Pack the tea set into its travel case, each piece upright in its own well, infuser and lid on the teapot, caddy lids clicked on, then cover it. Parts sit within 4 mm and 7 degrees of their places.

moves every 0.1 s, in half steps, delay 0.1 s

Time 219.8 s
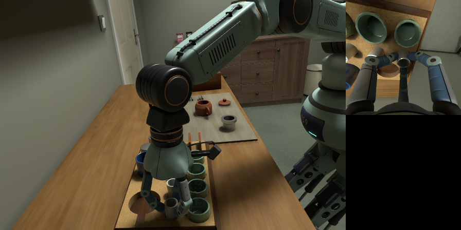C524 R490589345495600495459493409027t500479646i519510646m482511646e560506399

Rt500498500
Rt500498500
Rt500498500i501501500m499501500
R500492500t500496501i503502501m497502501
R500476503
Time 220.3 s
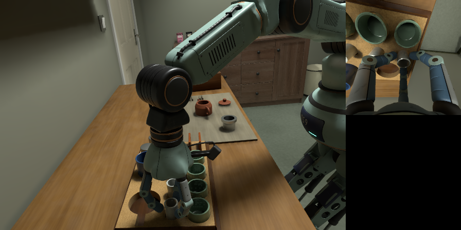C524 R490589346495600495459493409034t500475646i521512646m479513646e560506399

R507460516t500498500
R519448537
R531448560501502498500m499500500
R540458580
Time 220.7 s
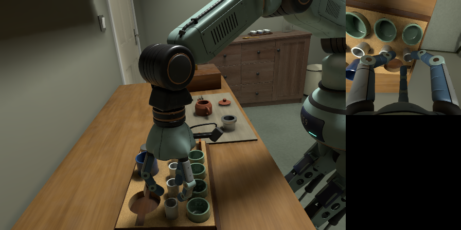C524 R494579353495600495459494409038t500473646i523513647m477514647e564491405

R545472590503502497500t500497500i503502500m497501500
R548482595503502497500
R548490598503502497500t500495500i504503500m496503500
R548496598503502497500i503502500m497502500
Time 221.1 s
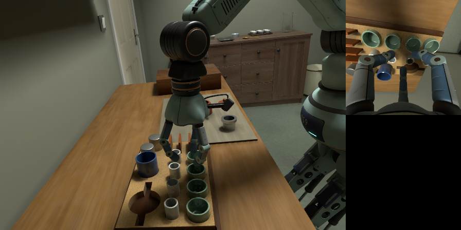C524 R504575374495600496457495410045t500469646i526515647m474515647e571472417

R550500596503502497500t500495500i504502500m496503500
R548504595503502497500
R547506597503502497500t500495500i505502500m495503500
R548508598503502497500t500497500
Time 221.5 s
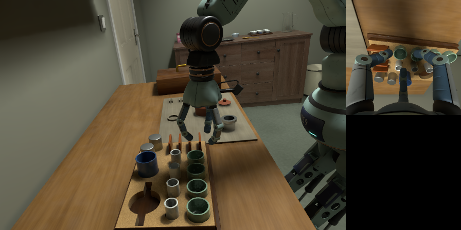C524 R515575395497600497456496410055t500464646i530517647m470518647e578461428

R547510597503502497500t500495500i505503500m495502500
R547512594504502498500t500497500
R547516594504502498500t500495500i504503500m496502500
R548518595m497502500
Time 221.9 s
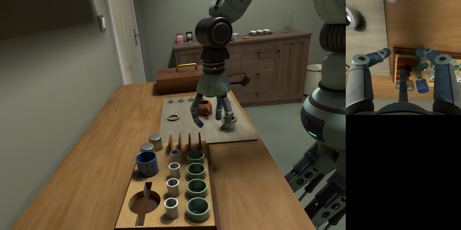C524 R526578416498600499455498411065t500459646i535520647m465520647e584454437

R548518595501502498500
R547520597503504497500
R544524591
R540526583
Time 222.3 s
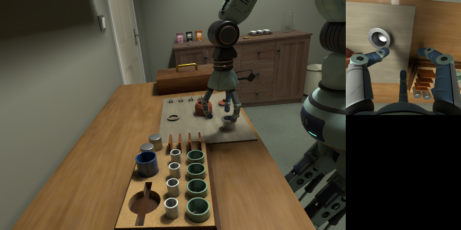C524 R536583436499600499453499412069t500457646i537521647m463521647e587451445

R534524565503500500500
R524522543
R512516523
R504506508501502498500
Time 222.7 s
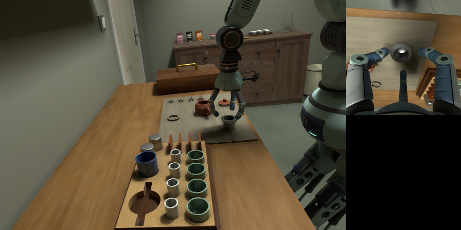C524 R541587447499600500453499412069t500457646i537521647m463521647e587451448

hold
hold
R499510502
R499520502
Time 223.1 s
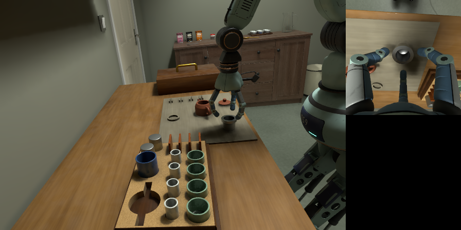C524 R542588447500600500452500412069t500457646i537521647m463521647e586452448

R499522502
R500518500t500506500i495497500m505497500
R500514500t500501500i498499500m502499500
R500510500t500505499i493496498m507496498
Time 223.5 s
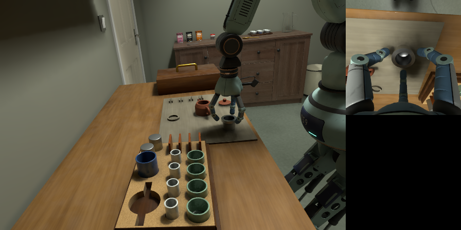C524 R541592447500600500452500412064t500460647i534520647m465520647e583454448

R500506500t500505500i495497500m505497500
hold
Rt500504501i497498501m503498501
Ri500499500m501500500
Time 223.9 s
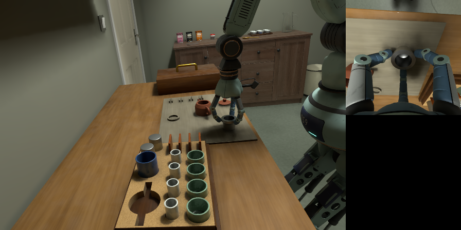C524 R541593447500600500452500412053t500465647i530517647m470517647e582454448

R500498500t500504499i495497498m505497498
R499486502t500507498i490494497m510494497
R497472503t500510497i487493496m513493496
R493456515500498500500m512493496
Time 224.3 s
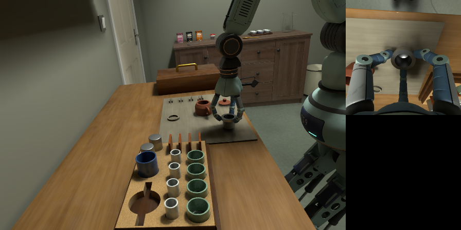C524 R541590447500600500452500412050t500466647i528516646m472516646e585453449

R487444528500496500500
R476442548500492500500
R466450565502490501500
R459464577502488501500
